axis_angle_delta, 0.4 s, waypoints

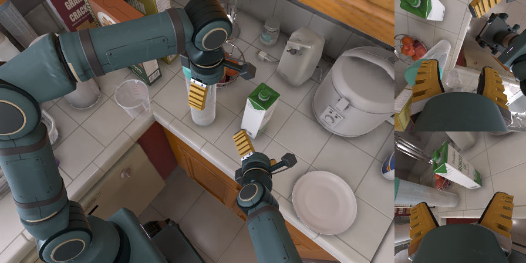R 565 39 1157, 63 56 -54, 22 -79 -57, 87. L 526 189 1313, -1 0 -100, -94 -35 1, 67. Camera 310 -79 1845, 22 34 -91, 77 -63 -5

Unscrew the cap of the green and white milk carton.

right position: 2.3 5.1 -5.9; rotation: -0.37 -0.75 -0.55 24.5
left position: 6.9 -3.3 -2.8; rotation: 0.00 0.00 -1.00 28.9; gripper: 6.3
